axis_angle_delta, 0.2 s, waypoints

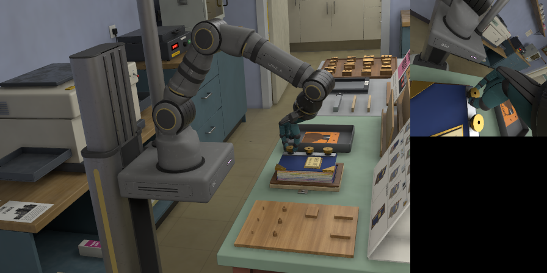R 397 -5 73, 0 0 -100, -76 65 0, 10, tips 11 23 104, 13 55 105, 6 37 60. Base. Camera 635 -1274 588, -34 88 -34, 94 32 -10

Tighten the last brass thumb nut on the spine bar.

position: 0.0 0.0 0.1; rotation: 0.00 0.00 -1.00 34.1; gripper: 0.0; thumb: 0.2 1.1 -0.3; index: 0.2 -1.4 -0.4; middle: 0.0 0.0 -0.2
base: 0.0 0.0 0.0
